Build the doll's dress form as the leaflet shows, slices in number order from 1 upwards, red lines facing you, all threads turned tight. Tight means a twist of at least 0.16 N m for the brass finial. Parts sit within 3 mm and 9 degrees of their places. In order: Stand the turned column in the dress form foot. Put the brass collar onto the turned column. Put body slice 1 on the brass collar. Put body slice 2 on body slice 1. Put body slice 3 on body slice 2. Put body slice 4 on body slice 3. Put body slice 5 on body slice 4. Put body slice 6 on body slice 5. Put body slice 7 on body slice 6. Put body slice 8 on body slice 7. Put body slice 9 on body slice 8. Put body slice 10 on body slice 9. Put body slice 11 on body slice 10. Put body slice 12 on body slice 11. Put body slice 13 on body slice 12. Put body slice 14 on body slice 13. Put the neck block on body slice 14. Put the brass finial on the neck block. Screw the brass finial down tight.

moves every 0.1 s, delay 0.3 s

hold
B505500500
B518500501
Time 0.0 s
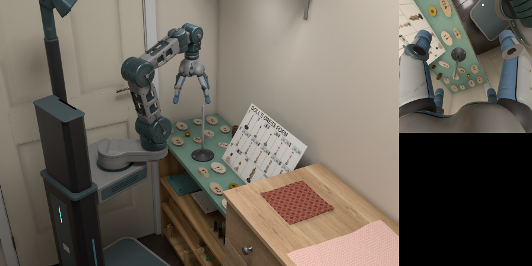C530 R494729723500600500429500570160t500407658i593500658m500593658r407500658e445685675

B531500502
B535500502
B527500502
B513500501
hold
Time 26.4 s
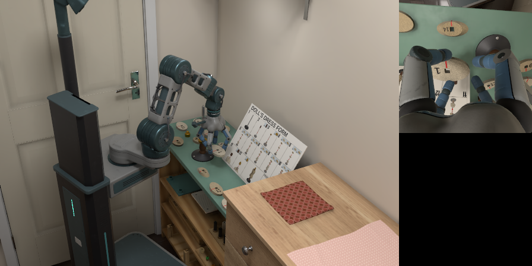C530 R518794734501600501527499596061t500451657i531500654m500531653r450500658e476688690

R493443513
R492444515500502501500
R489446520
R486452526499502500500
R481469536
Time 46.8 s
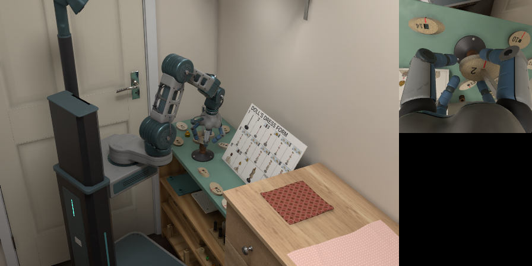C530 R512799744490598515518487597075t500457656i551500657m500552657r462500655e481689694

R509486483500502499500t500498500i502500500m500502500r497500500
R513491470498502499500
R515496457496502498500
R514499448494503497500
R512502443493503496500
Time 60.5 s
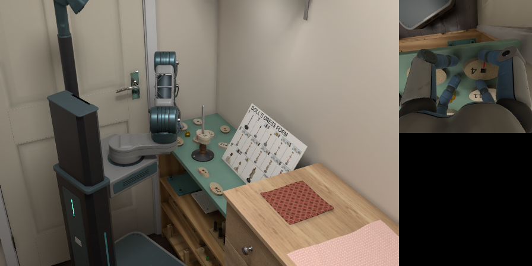C530 R465821801500600500544500590059t500468654i546500657m500546657r473500652e465704748

R512445485
R515442481499498500500
R517442478499498500500
R519443476499498500500
R521445474499497500500
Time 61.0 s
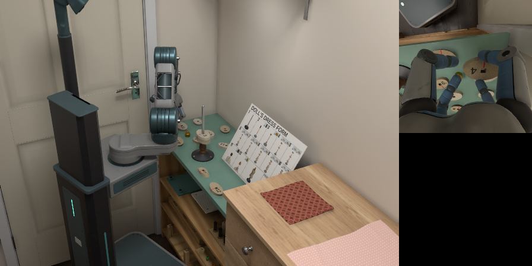C530 R469798796500600501543499590059t500469654i546500657m500546657r474500652e467693732

R523447471499497500500
R525449469499497500500
R528453466
R531458462499498500500
R533465458499497500500
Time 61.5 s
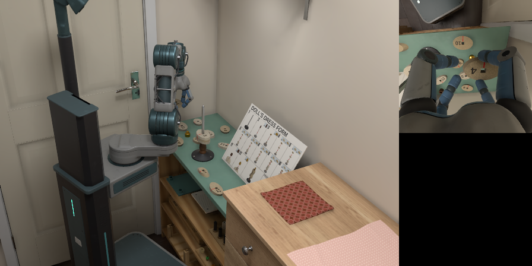C530 R480769782500600501539499592059t500469654i546500657m500546657r474500652e469685710

R536473454499497500500
R538484452499498500500
R539495451
R535501456499499500500
R528503466
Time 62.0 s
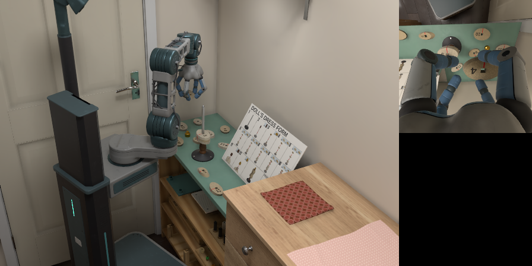C530 R497750761500600501534499594059t500469654i546500657m500546657r474500652e468683693

R518503479e502501490
R508502491
hold
hold
hold
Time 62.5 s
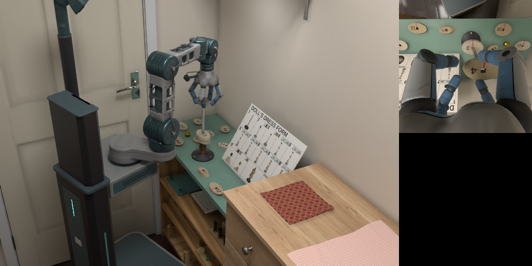C530 R511751743499600500533500594059t500469654i546500657m500546657r474500652e468683686

hold
hold
hold
R500505500501499500500
R500511500
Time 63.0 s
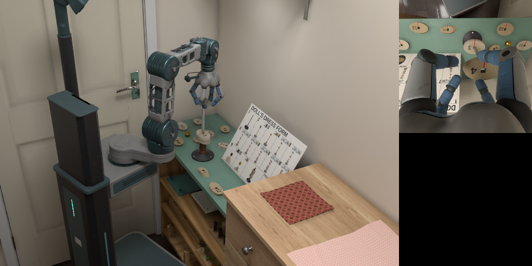C530 R511751743500600500533500594059t500469654i546500657m500546657r474500652e468683686

R500514500
R500514501
R500515501
R500518500501500500500
R500523500502500500500
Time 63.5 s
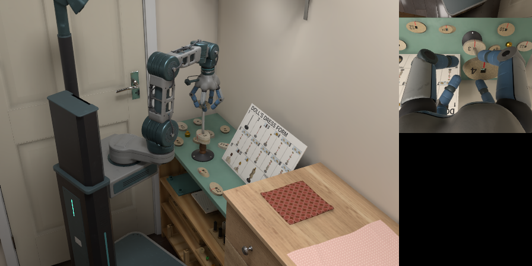C530 R511756743500600501532499595059t500469654i546500657m500546657r474500652e468683686

R500527500504500501500
R500529499504500502500
R500529499504500502500
R501529500504501502500
R501529499504501502500
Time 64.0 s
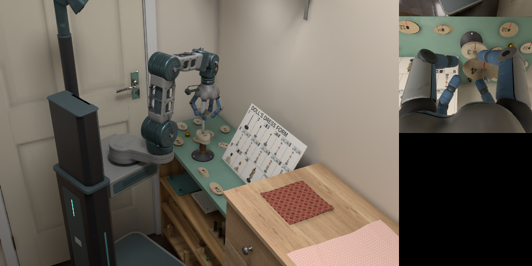C530 R511769743498600505532496595059t500469654i546500657m500546657r474500652e469684686

R500529500504500501500
R500530500504500501500
R500528500504500502500
R501526500504500502500
R500519500
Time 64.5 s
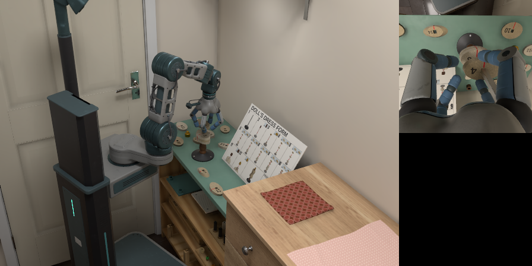C530 R511784743495599511533491594059t500469654i546500657m500546657r474500652e473685688

R500514501
R500506501
hold
hold
hold
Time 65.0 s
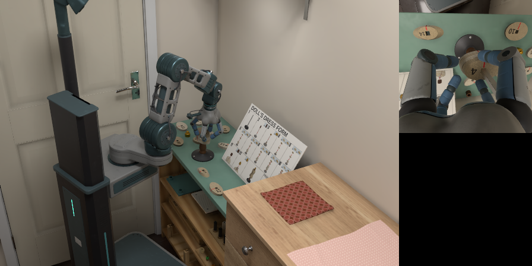C530 R511793743493599516533487594059t500469654i546500657m500546657r474500652e476686690

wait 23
R500501500499500500500t500498501i482500496m500482496r498500501
Rt500489502i492500498m500492498r488500503
Rt500479504i505500500m500505500r475500505
R500500500t500478503i511500500m500510500r473500504
R501491499i511500500m500511500
R501480497t500494500
R501469495i503500500m500503500r496500500
R498463498499499500500
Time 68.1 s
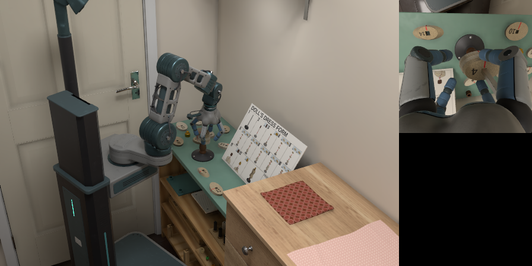C530 R511793743493599515533488594087t500446658i553500657m500553657r449500657e476686689

R489464516496498499500i499500500
R481470537494498497500m500499500
R479485555492498496500
R481500561492497497500
R487515561493497497500e514511559
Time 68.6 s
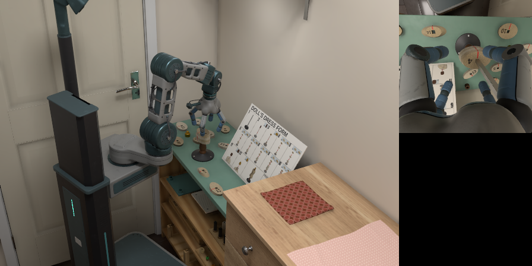C530 R508776746495599512531490594096t500443658i558500657m500558657r443500657e470684688

R491524560495497497500e513516561
R496530556497497498500
R500535554499497499500
R504541551501497500500
R506544547502497500500
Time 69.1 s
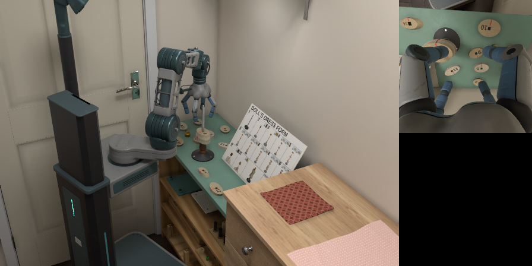C530 R501780776500600500527500596095t500443658i557500657m500557657r443500657e476690717

R509547542501497499500
R510548536501498499500
R508542525
R506532514
R504518505
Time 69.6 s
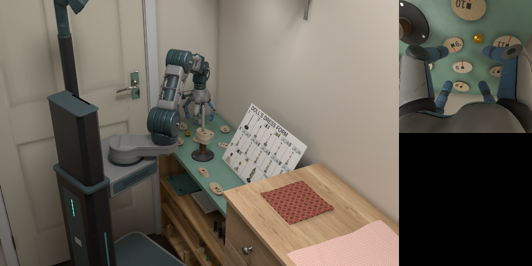C530 R504802801500600499521501598095t500443658i557500657m500557657r443500657e482704744

R502507501
hold
hold
hold
R506503504500499500500t500503500i496500500m500496500r504500500
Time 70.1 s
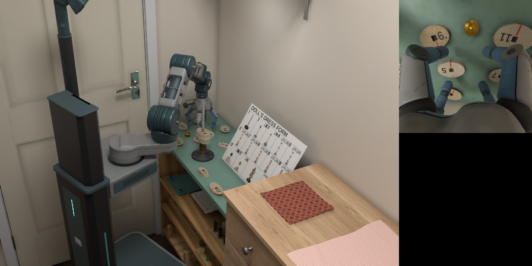C530 R506814806500600500521500598095t500443658i557500657m500557657r443500657e484709749

R511507508t500513498i481500497m500481497r519500497
R511514508t500505499i493500499m500493499r507500499
R507518505t500516497i477500495m500477495r523500495e505514506
R503517502t500496501i506500501m500506501r493500501e504514505
R501512500i509500502m500509502
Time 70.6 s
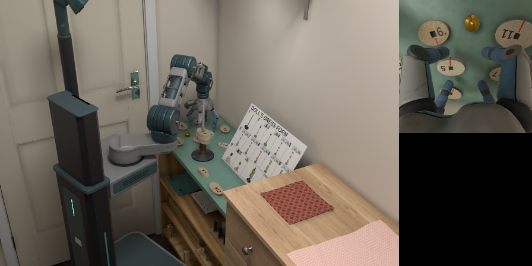C530 R508816808500600500520500598077t500451657i547500656m500547656r453500656e486713752

R500506500
Rr494500501
hold
Rm500502500
Rm500502500
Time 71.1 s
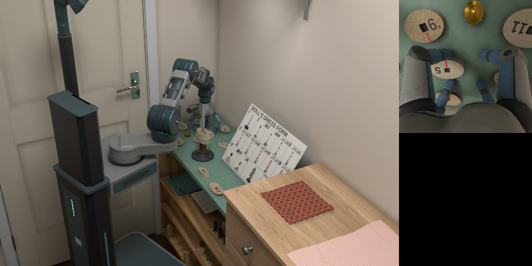C530 R510822809500600500520500598083t500448657i551500657m500550657r449500657e487716754

Rt500512500i488500500m500488500r512500500
Rm500488500
R500501500500499500500t500512500i488500500m500488500r512500500
R500501500t500501499i499500499m500499499r503500499
Rt500504498i495500498m500495498r509500497
Rt500508497i490500496m500490496r515500495
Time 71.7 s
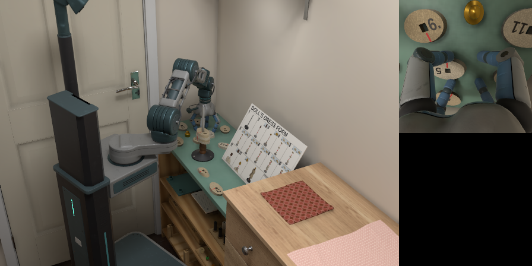C530 R510822809500600500520500598065t500457658i541500658m500541657r455500658e487716754

Rt500511497i488500496m500488496r517500495
Rr516500496
Ri496500499m500496499
Ri499500500m500499500
R500495500
